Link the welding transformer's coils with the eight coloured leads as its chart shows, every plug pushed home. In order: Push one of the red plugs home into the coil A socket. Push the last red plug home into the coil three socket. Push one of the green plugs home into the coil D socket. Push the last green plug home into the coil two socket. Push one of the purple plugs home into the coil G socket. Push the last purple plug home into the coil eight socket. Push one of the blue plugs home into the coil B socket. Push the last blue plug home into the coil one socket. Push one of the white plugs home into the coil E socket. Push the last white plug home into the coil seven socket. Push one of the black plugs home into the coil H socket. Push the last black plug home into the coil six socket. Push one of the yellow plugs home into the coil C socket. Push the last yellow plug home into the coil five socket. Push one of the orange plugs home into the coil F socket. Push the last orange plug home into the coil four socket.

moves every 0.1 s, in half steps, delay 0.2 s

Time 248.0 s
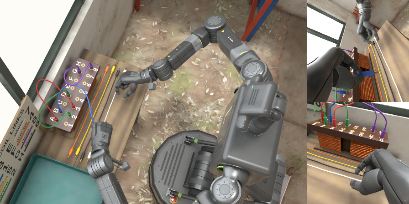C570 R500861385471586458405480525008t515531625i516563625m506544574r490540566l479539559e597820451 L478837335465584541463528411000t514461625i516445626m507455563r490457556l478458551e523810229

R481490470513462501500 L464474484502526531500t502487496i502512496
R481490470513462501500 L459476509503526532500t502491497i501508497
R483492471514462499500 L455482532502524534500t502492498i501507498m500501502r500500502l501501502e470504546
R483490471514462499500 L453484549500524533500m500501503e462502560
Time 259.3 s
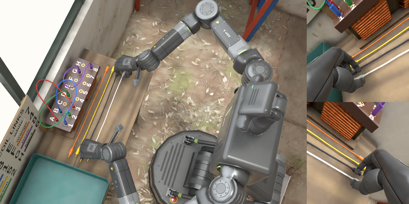C570 R501873415500600500406500533006t515532625i516562625m506544574r490540566l479539559e585799451 L471873327500600500594500467007t515469625i516438625m506456574r490460566l479461559e523829245

R524510492t500504499 L521510492t500495499i500504499m500500499e506500487
R546502485t500508498i500494498m500500498r500500498l500500498 L542504484t500497500i500502500m501500500e511498472
R561498480t500501500i499500500m499500500r499500500l501500500 L558498477i500501500
R567498479t500503499i500497499m500500499r500500499e532498515 L565498475
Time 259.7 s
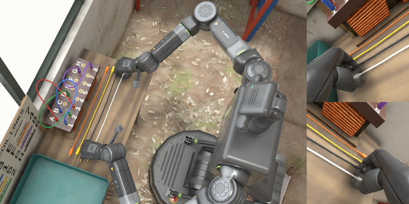C570 R505877414500600500406500533001t515536624i516559625m506544574r490540566l479539559e587801452 L474877326500600500594500467001t515465624i516441625m506456574r490460566l479461559e525830243

R561498480t501505498i501495498m500500497r500500497l500501498e528494514 L558498477
R550498483t500495501i500504501m500500501r500500501l500500501 L547498480t500503500i499497500m499500500
R529490491 L528490487
R512480495i499506502m500500502r500500502l500500502 L512480495
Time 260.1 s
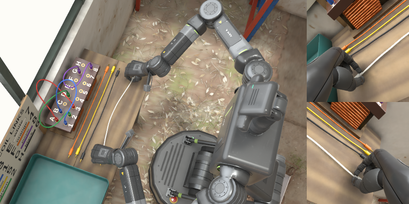C570 R515877411500600500406499533000t516540623i516555623m506544572r490540564l479540558e593800455 L484877322500600500594500467002t515465625i516441625m507456574r490460566l479461559e529830236

R501464499m500500501 L503464500
R501454499 L500452500i500499500
R501450501 L500450500
R501456499l500499500 L501458499
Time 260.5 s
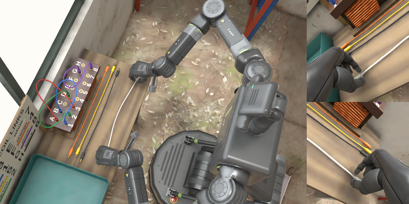C570 R518872410500600501406500533006t515532625i516562626m506544574r490540566l478540560e594798456 L487872321500600500594500467006t515468625i515439625m506456574r490460566l479461559e528829236

R501474499 L503474500
hold
hold
hold
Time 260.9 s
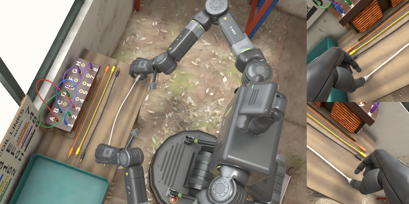C570 R518866410500600501406500533006t515532625i516562626m506544575r490540566l478539560e595796456 L487865321500600500594500467006t515468625i516439625m506456574r490460566l479461559e527827236

L497490495502502510500t500505500i499495500
L494480489503504521500t500511500i499489500
L491472484505506531500t500515500i499484500
R501496496499500501500 L489468479505508537500t500517500i500482500
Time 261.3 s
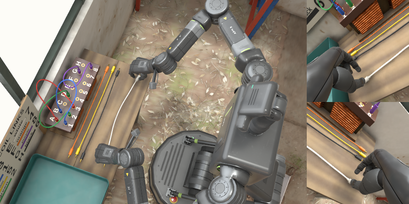C570 R518866410500600500406500533006t515532625i516562626m506544575r490540566l478539560e595796456 L486864320494600501594506466013t515473625i515434625m506456574r490460566l479461559e528826234

R491492474496500502500 L486466477505508542500t500518500i500482500
R480486444493498502500e459500482 L486466477505508542500t500518500i500483500e526484456
R468482415489496503500e439502472 L486468477505508542500t500518500i500483500
R463478400486496504500e430504464 L483468477505510539500t501518498i501487499
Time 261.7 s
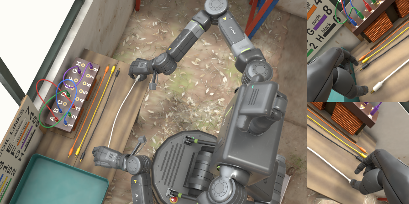C570 R515864403499600497405500532006t515532625i516562626m506544575r490540566l478539560e591796455 L481857316465593505585534461050t514497625i515408626m506456574r490460566l479461559e533824226

R460478392486496504500e427508459 L485468478505510539500i501490498
R459478390485496505500e427508453 L485468478506508541500
R460484392485496505500 L485470478506508541500
R460486395485496505500 L486472480505508537500
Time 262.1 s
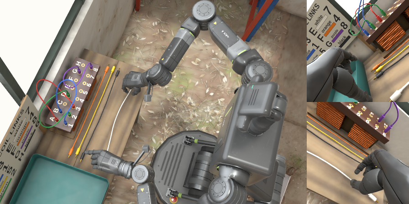C570 R508861384497599488405501530006t515532625i516562626m506544575r490540566l478539560e577797447 L478851312444582510572555458070t515512623i516398625m506456574r490460566l479461559e538822219

R460488392485496505500 L488474484503506532500
R460492392485496505500e440516438 L494482489503504524500
R462498393485496505500e442518432 L497490495
R460500392485496505500e446520428
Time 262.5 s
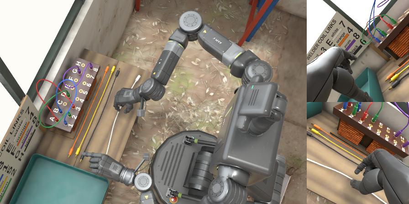C570 R500859363495597478404501527006t515532625i516562626m506544575r490540566l478539560e565801435 L474846309428568515557570457071t515512623i516397625m506456574r490460566l479461559e543821215

R460504392485496505500e452526425
R460506395486496506500e456526423
R465516401488496505500e465530425
R470524411488496505500e472532429
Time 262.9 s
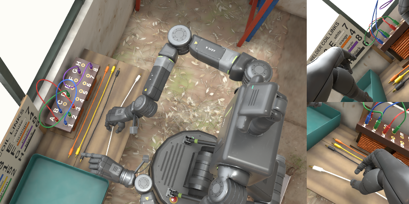C570 R491860341493595469403501524006t515532625i516562626m506544575r490540566l478539560e555805421 L474846309427567515556571457071t515512623i516397625m506456574r490460566l479461559e543821214

R481536437
R491542462
R498530485
hold
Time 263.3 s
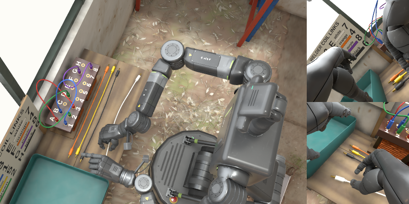C570 R487866326492593464403500522006t515532625i516562626m506544575r490540566l478539560e551811409 L474846309427567515556571457071t515512623i516397625m506456574r490460566l479461559e543821214

hold
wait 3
R502498504 L503498503
hold
hold
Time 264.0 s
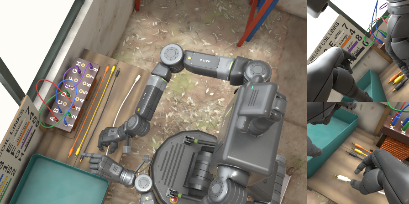C570 R486868326492593464403500523006t515532625i516562626m506544575r490540566l478539560e551812408 L474846309427567515556571457071t515512623i516397625m506456574r490460566l479461559e543821215

hold
hold
Re504512498
Re513534498
Re521554495
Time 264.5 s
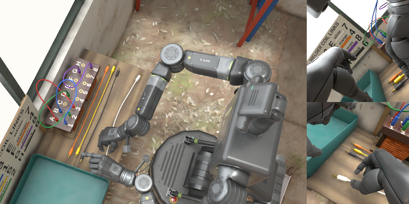C570 R486868326492593464403500523006t515532625i516562626m506544575r490540566l478539560e551813408 L474846309427567515556571457071t515512623i516397625m506456574r490460566l479461559e543821215

Re525564490
Re526564486
Re520550486
hold
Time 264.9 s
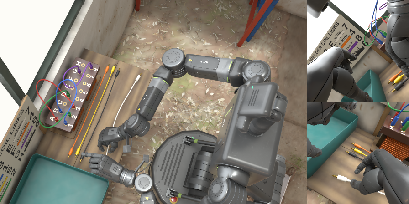C570 R486868326492593464403500523006t515532625i516562626m506544575r490540566l478539560e556824407 L474846309427567515556571457071t515512623i516397625m506456574r490460566l479461559e543821215

hold
hold
hold
R501510487500494500500 L510506525499498501500
R500522473500488500500 L515518546499496501500
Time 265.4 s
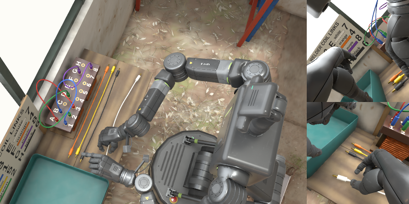C570 R486868326492593464403500523006t515532625i516562626m506544575r490540566l478539560e557828406 L474846309427567515556571457071t515512623i516397625m506456574r490460566l479461559e543821215

R500530473500488500500 L515540549500496500500
R498524487499494501500 L510556531500496500500
R501520496 L508570515e510536522
R503516500 L506570508e512526513
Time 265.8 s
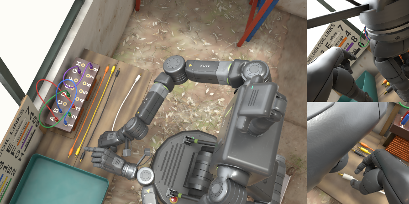C570 R486873322494593463401500516006t515532625i516562626m506544575r490540566l478539560e557829403 L476853316427567513557571458071t515512623i516397625m506456574r490460566l479461559e542831222

L503558503
R501502501 L501540501
L501528501
L503520500
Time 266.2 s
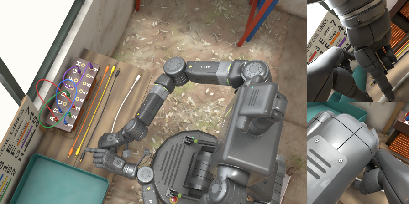C570 R486875322494593463401500516006t515532625i516562626m506544575r490540566l478539560e558830402 L476864317427567513557571458071t515512623i516397625m506456574r490460566l479461559e544835224

L503510500
hold
hold
Rt500506500i501494500 Lt502502499
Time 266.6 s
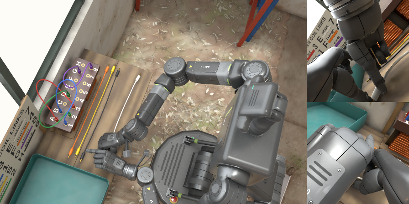C570 R486875322494593463401500516006t515532625i516562626m506544575r490540566l478539560e558830402 L477867317427567513557571458069t514510623i516397625m506456574r490460566l479461559e545836225

Lt502503499
Rt500506500i501494500
Rt500503499i500497499 Lt503503499
Rt501507497i501493497m500500498r500500499l501501499 Lt503503499
Rt501511496i501489496m500500497r500500497l501501497
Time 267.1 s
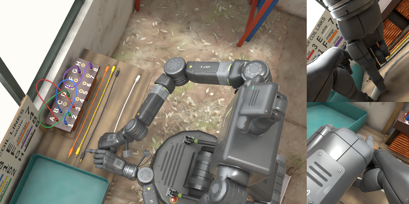C570 R486875322494593463401500516001t515536625i516558627m506544575r490540566l478539560e558830402 L477867317427567513557571458070t514511623i516397625m506456574r490460566l479461559e545836225

Rt501511496m500500497 Lt503503499
Rt501511496i502489496m500500497r500500497l501500497 Lt504503499
Rm500500497r500500497l501500498 Lt505503499
Ri502489496m500500497l500500498 Lt504502499
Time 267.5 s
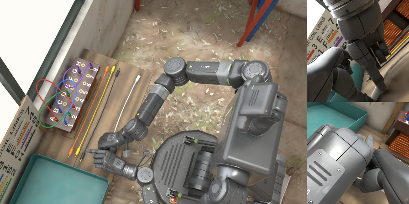C570 R486876322494593463401500516000t515537624i516557626m506544572r490540563l479540557e558830402 L477867317427567513557571458070t514511623i516397625m506456574r490460566l479461559e545836225

Rt501511496m500500497r500500497l500500498 Lt503502499
Ri502489496m500500497l500500498 Lt501501499
Rm500500497r500501497l500501498 Lt501500499
R503492503501498501500m500500497l500501498 L503494503t505500500
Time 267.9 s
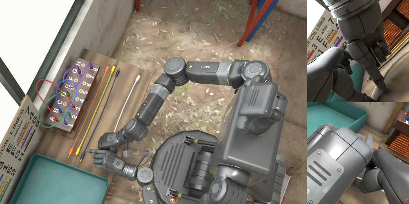C570 R486876322494593463401500516000t515537624i516556625m506544568r490540560l479540554e558830402 L476867317427567513557571458070t514511622i516396625m506456574r490460566l479461559e545836225

R503470508506494503500 L504472501t502499500
R504446517509490505500m500500497r500501498l500501498 L504446501t504498501
R505428521512486508500 L504426498t501497501
R507426522516484509500t501509498i501491497m500501498r499501499l500501499 L505422497t499493503i499503501e483466482
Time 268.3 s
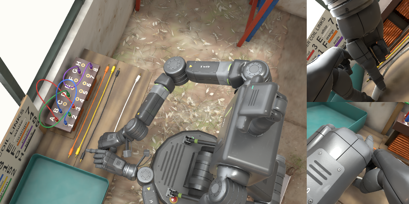C570 R486872323493593465401498514000t515538624i517556625m506544565r490541558l478541552e557828404 L477864317427567513557571458070t517511622i516396624m506456574r490460566l479461559e544835224

R504428520522480512500t500505499i500495498m500501500r499502500 L505422483t498489502i499509501
R502434515526476516500t500504499i500496499m500500502r500501501l500500501e478442518 L502424464t498488501i499512500
R501442514529474515500m500499503r500500502l501499502 L499434435t499491500i500511500
R501448511529474515500m500499503l501499502 L497444417t499492500i500510500
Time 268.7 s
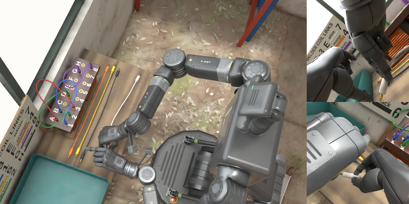C570 R486857327489597478401489499000t515538624i516556625m506545563r490543556l478542551e554818409 L477848314427567513557571458053t515499625i515406626m506456574r490460566l479461559e542827219

R500450508529472515500r500500502l501499502 L497458419t500489500i500512500
R500452508526472516500 L498468442t500488500i500511500
R501450511528472517500 L498482469t500490500i500511500
R499452513528474517500 Lt500491500i500512500
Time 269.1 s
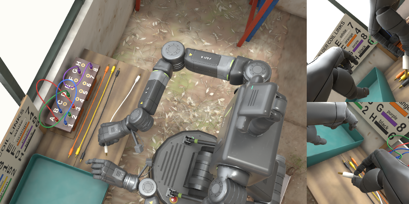C570 R486849329482598493404481480000t515538624i516556625m506544566r490542559l479541553e551809411 L477840300427567513557571458037t515489625i515418626m506456574r490460566l479461559e548811207

R499454516529474515500 Lt500492500i500512500
R497456519529472515500e498448514 Lt500490500i500506500
R496458526528472517500e503450521 Lt500491500i500506500
R495462530526474516500e506454524 L503498505500500497500t500495500
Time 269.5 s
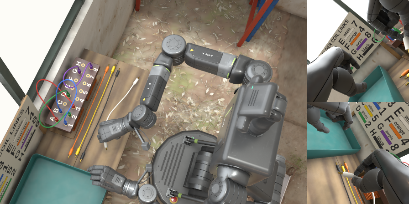C570 R485840333472596507412477459000t515538624i516556625m506544566r490542559l479540554e550800414 L476839297427567513557571458018t515477625i515432626m506457574r490460566l479461559e548809206

R492468539526474516500 L502500515498504490500t500498499i500504499
R490468544528472517500 L500498530496506480500t501494498i501508498m500500499r500500499l500500499
R486474555529472515500 L501500544494510471500t500499500i500501500m501500500r499500500l501500500
R484478563529474515500 L502502555492512464500
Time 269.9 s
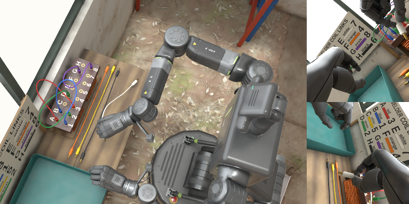C570 R483833339459589518424477440000t515538624i516556625m506544566r490542559l479540554e552791420 L476839299430570514559568457009t515470624i515437625m506457574r490460566l479461559e547810207

R480486576528474517500 L500502559492512461500m500500501r500500501l500500501
R478490585528474517500 L500502559492512461500e444500544
R474494592526472516500 L502504561492514461500
R473494596528472517500e541468547 L503506562492516461500
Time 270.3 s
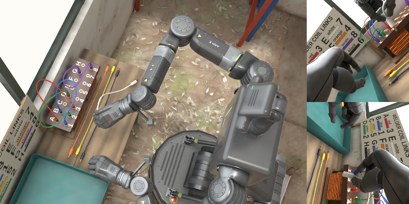C570 R478829352445579526439483423000t515538624i516556625m506544566r490542559l479540554e558786429 L476840309450585515570550449008t515470625i515437625m507457574r490460566l479461560e537812214

R471498598528474517500 L504512565494520462500
R468498595526476516500m500500501 L502516569494522465500
R455502583522480512500 L503520575497528468500
R443504567515486508500 L504524579500530470500
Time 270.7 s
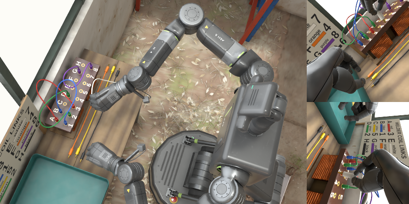C570 R472828371432567529455493411000t515538624i516556625m506544566r490542559l479540554e566781438 L477843321475596514574528439008t515470625i515437626m506457575r490460566l479461560e527812225

R433506548507492504500 L504530579503534476500
R432506533 L504536579507536480500
R442510523 L504538576509536484500
R451512518t501506498i501494498m500500499 L504534573509534487500
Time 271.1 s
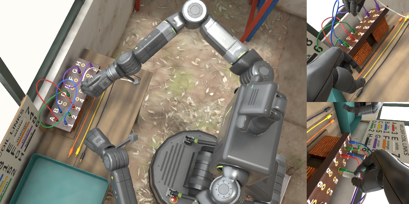C570 R460830383426561528464500407000t515538624i516556625m506544567r490542559l479540554e563775434 L479849337497599517563515424008t515470625i515437626m506457575r490460566l479461560e520815238

R470516513t501507498i501493497r500500499l500500499 L505528561507528490500
R485520508t500504499i500495498 L504520544505520491500
L504510522504510496500
Rl500500501
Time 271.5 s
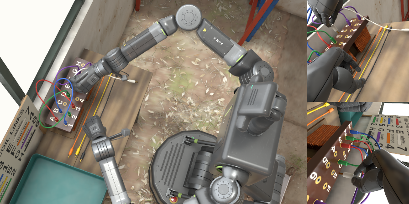C570 R451833387426561528464500407000t515538624i516556625m506544566r490542559l479540553e559773428 L479856350511597521547514413008t515470625i515437626m506457575r490460566l479461560e516818249

R504498498r500500501
hold
hold
hold
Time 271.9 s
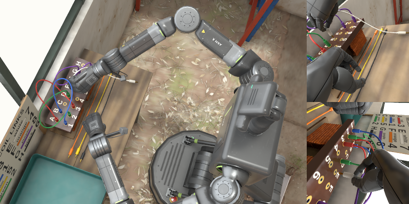C570 R450834387426561528464500407000t515537624i516556625m506544566r490542559l478540554e558774428 L480857352512597522545514412008t515470625i515437626m506457575r490460566l479461560e516819249

hold
R503498497
hold
hold
hold
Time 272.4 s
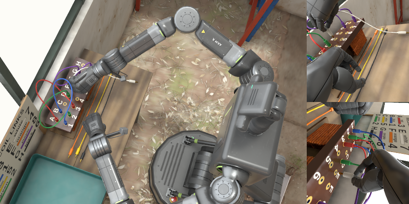C570 R450834386426561528464500407000t515537624i516556625m506544566r490542559l478540554e558774427 L480857352512597522545514412008t515470625i515437626m506457575r490460566l479461560e516819249

R507502501
R509506502499500501500
R507510504
R506508503
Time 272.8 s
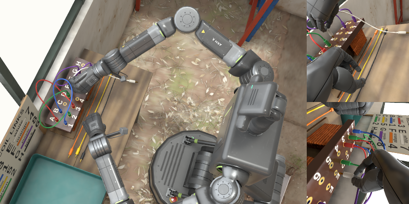C570 R451835387426561528464499407000t515537624i516556625m506544566r490542559l478540554e559775429 L480857352512597522545514412008t515470625i515437626m506457575r490460566l479461560e516819249

R504508501
R503506500
R503506500
hold
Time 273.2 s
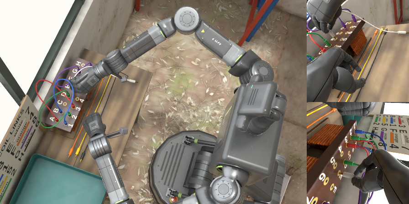C570 R451837387426561528464499407000t515537624i516556625m506544566r490542559l478540554e559778430 L480857352512597522545514412008t515470625i515437626m506457575r490460566l479461560e516819249

R503500500
hold
Rt501505499i501495499m500500501 L501498501
R501500501t501508498i501492498m500500499r500500499l500500499
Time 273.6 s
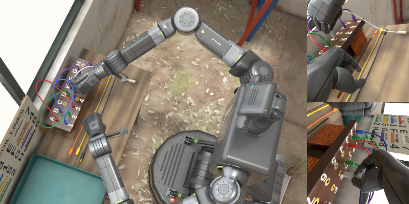C570 R451837387426561528464499407000t515538624i516556625m506544566r490542559l478540554e559778430 L480857352512597522545514412008t515470625i515437626m506457575r490460566l479461560e516819249

R499502501t501510497i502490497r500500498l500501498
R497506503501500499500t501513496i502487495m500501497
R500512503t502515495i503485494r499501498
R503516503t502517494i503483493l500500499
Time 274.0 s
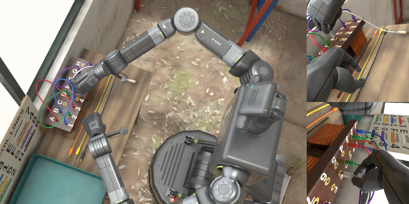C570 R450838387426561528464499407000t515539624i516555625m507545564r490542558l478541552e558778429 L480857352512597522545514412008t515470625i515437626m506457575r490460566l479461560e516819249

R506522505t503519493i504481492m500500499
R506520508t503521492i504479491r500500499
R508522509
R505524507
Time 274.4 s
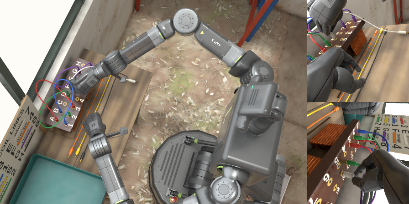C570 R451839387426561528464499407000t514539624i516556625m507545563r490543557l478541551e558779429 L480857352512597522545514412008t515470625i515437626m506457575r490460566l479461560e516819249

R502524504t503520491i504478490l501501500
hold
hold
hold
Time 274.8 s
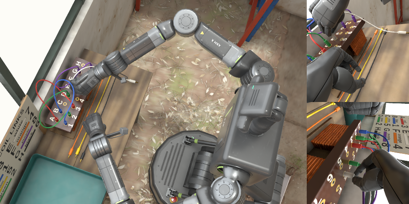C570 R450840387426561528464499407000t514540624i517556626m507545563r490543556l478542551e558781429 L480857352512597522545514412008t515470625i515437626m506457575r490460566l479461560e516819250

R503504503t503520492
R503496500t502514495i502485494m500500502r500500502l500499501
R503494500t501502499i500497498m500497504r500499504l501499502
R507494498t500497500i499502500m500499509r500499506l501498507
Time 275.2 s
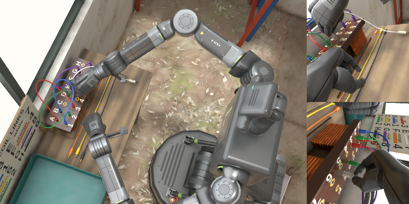C570 R450840387426561528464499407000t515539624i517556625m507545564r490543557l478542551e558780429 L480857352513597522545514412008t515470625i515437626m506457575r490460566l479461560e516819250

R522482493t500491500i498508500r500499504l501498506
R542468484t500490500i498508500m500501505
R569458474t500493500i499506500r500500502l500499502
R589458467500502500500t500500501i500499500m500500502r500500502l500500502e544510550
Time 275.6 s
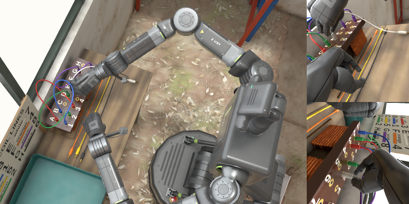C570 R454838386427562528464500407006t515532624i515562625m507544572r490541562l479539558e561780432 L479857352512597522545514412008t515470625i515437626m506457575r490460566l479461560e516819249

R596466473490508499500t500503500i500498500r500500502
R588476485480516501500r500500502
R569490500472524502500
R549500511470528500500r500499501
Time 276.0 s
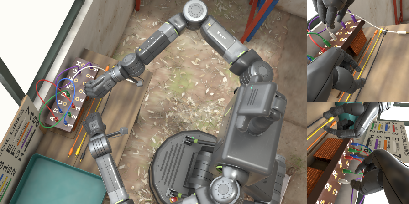C570 R471831381428563528459494409006t515532624i515562625m507544574r490541565l479539560e570786443 L480857352512597522545514412008t515470625i515437626m506457575r490460566l479461560e516819249

R536506519469528499500r500499501
R531508520469526502500
R531510520469526502500
R532510518469528502500
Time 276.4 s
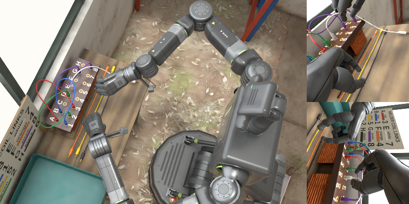C570 R479832384433569528443476421005t515532624i515562625m507544574r490540566l479539560e578797448 L480857352512597522545514412008t515470625i515437626m506457575r490460566l479461560e516819249

R532508518470528500500
R534510519469528502500
R531508520469526502500
R531510520467528500500e533532505
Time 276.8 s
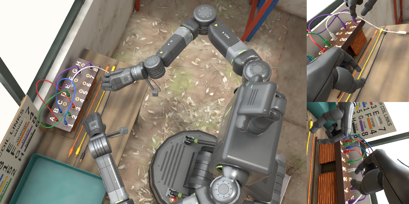C570 R486834388437574524430461440005t515532624i515562625m507544574r490540566l479539560e585807450 L480857352512597522545514412008t515470625i515437626m506457575r490460566l479461560e516819249

R531510520470528500500
R531510520470528500500
R532514521470528500500
R531512520469526502500
